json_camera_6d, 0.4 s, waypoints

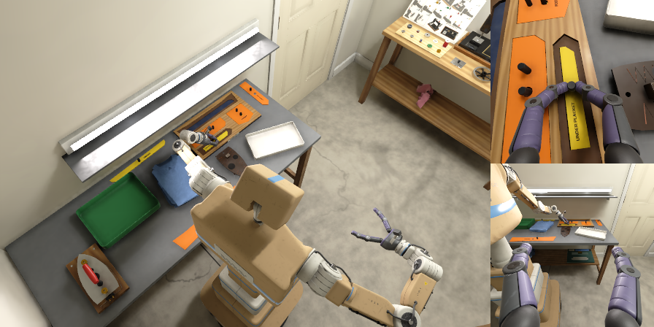R 491 238 1433, -68 -52 52, 73 -57 38, 126, tips 0 -74 146, 0 74 147. L -169 -135 2012, 53 1 85, 61 69 -39, 7, tips 0 11 145, 0 -13 146. Base. Camera 1684, 0 -52 -86
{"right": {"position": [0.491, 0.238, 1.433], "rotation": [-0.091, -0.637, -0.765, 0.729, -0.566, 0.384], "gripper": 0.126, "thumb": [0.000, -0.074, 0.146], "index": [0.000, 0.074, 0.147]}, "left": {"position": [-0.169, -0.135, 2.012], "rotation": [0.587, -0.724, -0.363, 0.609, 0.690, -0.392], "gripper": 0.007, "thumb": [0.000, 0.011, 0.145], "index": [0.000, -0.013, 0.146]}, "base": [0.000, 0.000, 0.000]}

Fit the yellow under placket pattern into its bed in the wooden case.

{"right": {"position": [0.490, 0.238, 1.432], "rotation": [-0.091, -0.637, -0.766, 0.729, -0.566, 0.384], "gripper": 0.126, "thumb": [0.000, -0.074, 0.146], "index": [0.000, 0.074, 0.147]}, "left": {"position": [-0.169, -0.134, 2.015], "rotation": [0.586, -0.725, -0.363, 0.609, 0.689, -0.392], "gripper": 0.000, "thumb": [0.000, -0.009, 0.135], "index": [0.000, 0.021, 0.126]}, "base": [0.000, 0.000, 0.000]}
